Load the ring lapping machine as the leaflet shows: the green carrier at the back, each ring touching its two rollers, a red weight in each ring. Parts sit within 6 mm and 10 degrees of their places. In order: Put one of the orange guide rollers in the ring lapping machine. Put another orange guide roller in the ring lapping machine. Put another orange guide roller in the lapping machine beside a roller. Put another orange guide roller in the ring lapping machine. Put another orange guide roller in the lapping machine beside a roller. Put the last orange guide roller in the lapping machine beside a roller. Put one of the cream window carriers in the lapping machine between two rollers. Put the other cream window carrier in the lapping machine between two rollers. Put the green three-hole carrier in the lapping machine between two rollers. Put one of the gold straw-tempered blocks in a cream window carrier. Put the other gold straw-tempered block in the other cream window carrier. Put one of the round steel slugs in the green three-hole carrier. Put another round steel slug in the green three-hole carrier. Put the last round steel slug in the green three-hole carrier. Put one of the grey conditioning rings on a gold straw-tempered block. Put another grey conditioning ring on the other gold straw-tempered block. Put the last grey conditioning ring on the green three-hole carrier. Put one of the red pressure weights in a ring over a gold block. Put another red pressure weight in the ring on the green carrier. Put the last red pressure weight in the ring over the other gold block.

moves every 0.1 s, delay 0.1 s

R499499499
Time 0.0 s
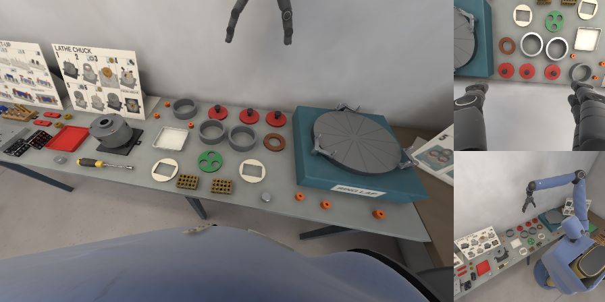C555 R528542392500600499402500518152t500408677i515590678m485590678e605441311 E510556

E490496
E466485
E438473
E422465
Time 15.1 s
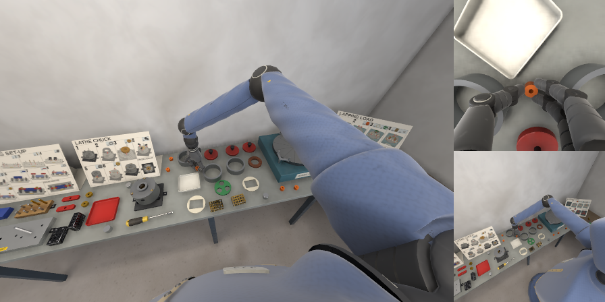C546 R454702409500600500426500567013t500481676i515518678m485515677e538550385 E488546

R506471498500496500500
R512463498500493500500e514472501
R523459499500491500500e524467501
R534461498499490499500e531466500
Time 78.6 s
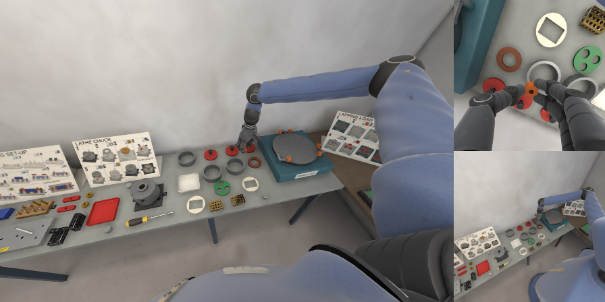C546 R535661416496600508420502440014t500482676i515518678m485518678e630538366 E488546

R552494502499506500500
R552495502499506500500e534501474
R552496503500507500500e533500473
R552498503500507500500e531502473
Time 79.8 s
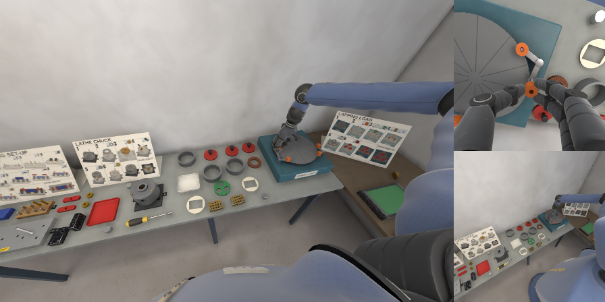C546 R588663419496600508409500459014t500482676i515518678m485518678e662541340 E488546

hold
hold
R499505500
R498511500
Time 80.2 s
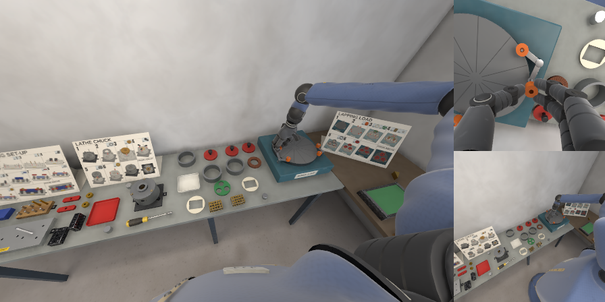C546 R588663419497600508409500459014t500482676i515518678m485518678e662541340 E488546

R498512499499500501500
R499510499
R499508499
R499508499
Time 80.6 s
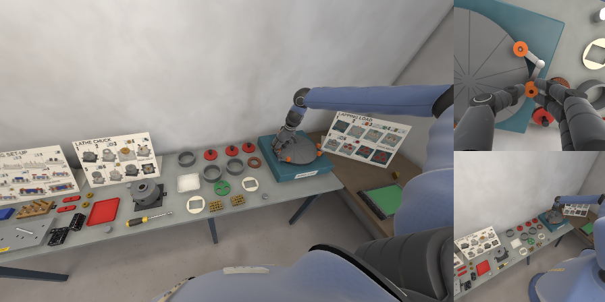C546 R587669419496600507409499459014t500482676i515518678m485518678e661544341 E488546

R499509499
R499508499
R499504499
hold
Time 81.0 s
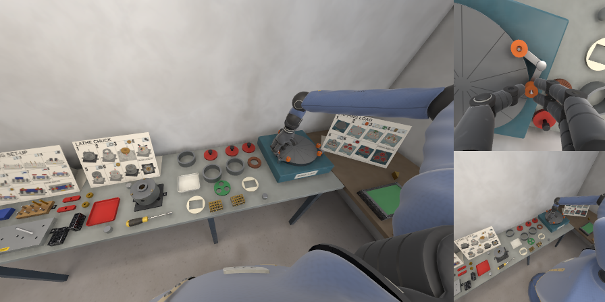C546 R587673419496600507409499459013t500482676i515518678m485517678e660546342 E488546

hold
R499499498t500506498i500494498m500495498
R499498498t500500501i500499500m500499500
Rt500499500i500502500m500502500
Rt500498500i500503500m500503500
Rt500497499i500504500m500504500
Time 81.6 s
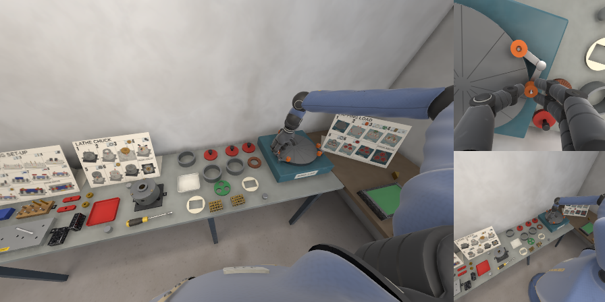C546 R587673419496600507409499459016t500480677i515519678m485518678e660546341 E488546

Rt500494500i500506500m500506500
Rt500494500
Rt500496500
hold
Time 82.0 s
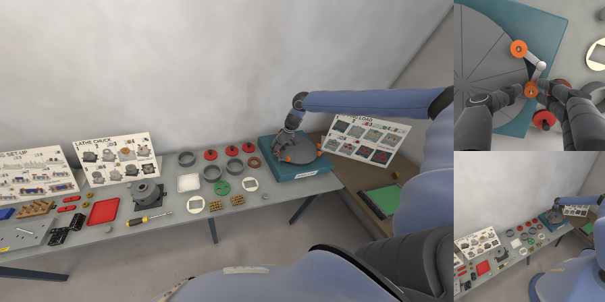C546 R587673419496600507409499459027t500475677i515524678m485524678e660546341 E488546

hold
hold
R499497499
hold
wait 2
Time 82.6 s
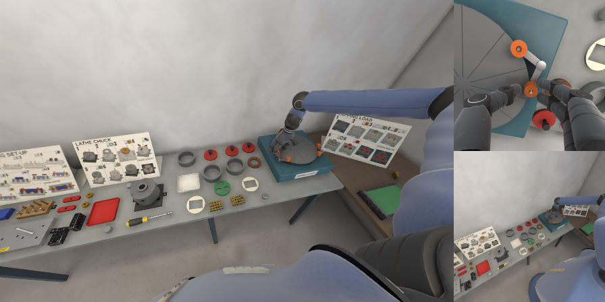C546 R587673419496600507409499459030t500473676i515526678m485525678e660546341 E488546

R499492499499500500500t500491500i500509500m500509500
R499485499t500483500i500517500m500517500
R499478499499502499500t500476500i500524500m500524500e499490501
R497475497498505499500t500474500i500527500m500527500
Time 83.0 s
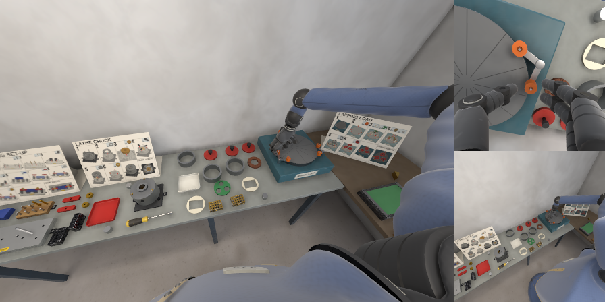C546 R587669419496600506408498460052t500462677i515536678m485536678e660545341 E488546

R490478492498508499500t500473500i500528500m500528500
R483486485498510499500t500480500i500521500m500521500
R475496478498513500500
R469505472498515500500i500505499
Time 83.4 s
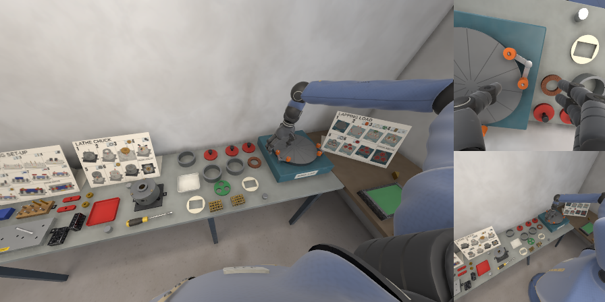C546 R582661415497600504404499472111t500432677i515566679m485566678e659541342 E488546

R467512470498516499500e487506513
R466516471498516499500e487508514
R467519472498516500500e485512514
R468521471498516500500e485514514
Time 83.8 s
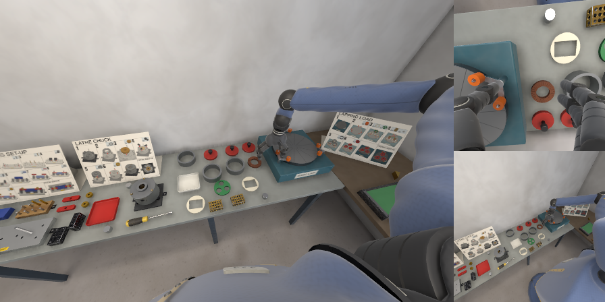C546 R568667403499600502400499497116t500430677i515569678m485568678e655543347 E488546

R469522472498517500500e485514513
R469522472499517500500e484514514
R470524473500516500500
R470525473500516501500
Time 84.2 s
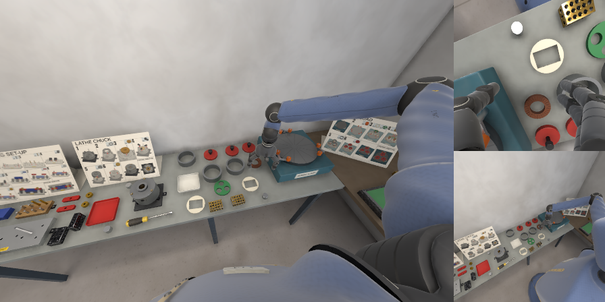C546 R555677391501600500403501523116t500430677i515569678m485568678e647548354 E488546

R472525476500516501500
R475526477500515501500
R480522482500512501500
R487516488500508500500
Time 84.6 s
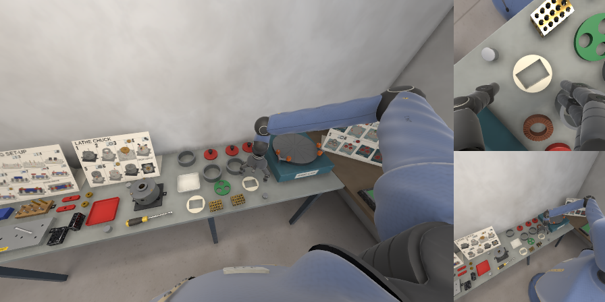C546 R543689380500600500411500545116t500430677i515569678m485568678e639557360 E488546

R493508494500504500500e497505502
Re502501499
hold
R500499498
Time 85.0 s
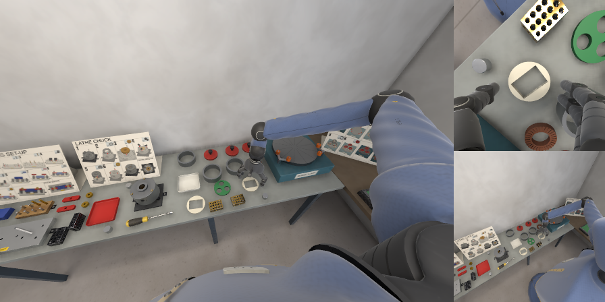C546 R541693379500600500414500550116t500430677i515569678m485568678e636561362 E488546

R500500499
R500507499
R500515499
R500518499
